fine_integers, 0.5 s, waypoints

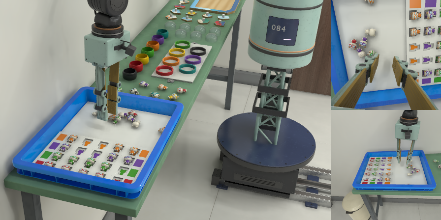R 964 -448 74, 8 0 -100, 97 -21 8, 40. Camera 2162 67 847, -83 -23 -51, -28 96 3
96356,-44794,7439,23996,19424,1025,4035

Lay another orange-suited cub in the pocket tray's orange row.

91728,-46191,5945,22327,22110,20,4036
